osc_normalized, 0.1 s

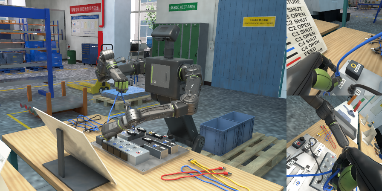R 475 64 301, -1 0 -100, 0 100 0, 0, tips 16 40 106, 19 49 108, 6 45 63, -10 43 56, -22 42 51. L 577 83 89, -31 -50 -81, -82 57 -4, 2, tips 20 -36 124, 20 -59 126, 7 -45 62, -10 -43 55, -22 -42 50. Base. Camera 1358 1113 612, -69 -69 -23, -71 70 3

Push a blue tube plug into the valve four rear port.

[0.000, 0.000, 0.000, 0.000, 0.000, 0.000, 1.00, 0.000, 0.000, 0.000, 0.000, 0.000, 0.000, 0.000, 0.000, 0.000, 0.000, 0.000, 0.000, 0.000, 0.000, 0.000, 0.000, 0.000, -0.013, 0.000, 0.000, 0.000, 1.00, 0.013, -0.081, -0.062, 0.019, 0.075, -0.062, 0.000, 0.000, 0.000, 0.000, 0.000, 0.000, 0.000, 0.000, 0.000, 0.000, 0.000, 0.000]
